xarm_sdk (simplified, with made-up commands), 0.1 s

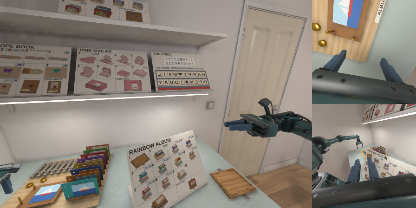R 520 -261 406, -2 100 -10, 100 2 1, 20. L 383 669 104, -2 -1 -100, -95 -32 2, 90. Base. Head 4 14. Camera 124 6 593, 97 7 -25, 7 -100 0
right.set_servo_cartesian([520.2, -261.5, 405.9, 175.5, -84.4, 95.6])
right.set_gripper_position(153)
left.set_servo_cartesian([383.5, 669.1, 103.9, 179.0, -0.2, -71.6])
left.set_gripper_position(695)
base.move(0.0, 0.0, 0.0)
head.move(3.9, 14.4)

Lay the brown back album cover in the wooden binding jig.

right.set_servo_cartesian([519.2, -261.2, 407.0, 174.7, -84.4, 96.4])
left.set_servo_cartesian([382.5, 669.4, 104.3, 179.2, -0.2, -71.6])
base.move(38.6, 0.2, -0.8)
